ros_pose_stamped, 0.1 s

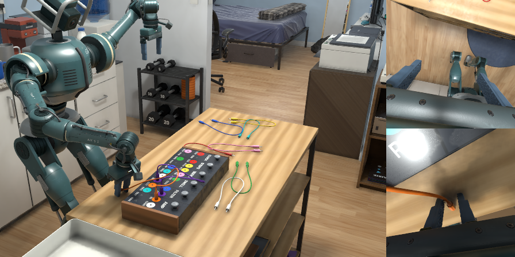R 541 -311 814, -24 6 -97, -22 -98 -1, 27. L 330 252 1153, 0 0 -100, 0 -100 0, 110. Base. Camera 1331 -1335 1621, -41 82 -41, 89 45 1
right_pose: {position: {x: 0.5408, y: -0.3112, z: 0.8141}, orientation: {x: -0.987, y: 0.109, z: 0.121, w: 0.016}}
right_gripper: {position: 0.0274}
left_pose: {position: {x: 0.3304, y: 0.2516, z: 1.1526}, orientation: {x: 1.000, y: 0.001, z: 0.001, w: 0.000}}
left_gripper: {position: 0.1100}
base: {forward: 0.0000, left: 0.0000, turn_left: 0.000}

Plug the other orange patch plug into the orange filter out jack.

right_pose: {position: {x: 0.5402, y: -0.3113, z: 0.8105}, orientation: {x: -0.986, y: 0.109, z: 0.122, w: 0.016}}
right_gripper: {position: 0.0273}
left_pose: {position: {x: 0.3307, y: 0.2514, z: 1.1522}, orientation: {x: 1.000, y: 0.001, z: 0.000, w: 0.000}}
base: {forward: -0.0001, left: 0.0000, turn_left: 0.000}
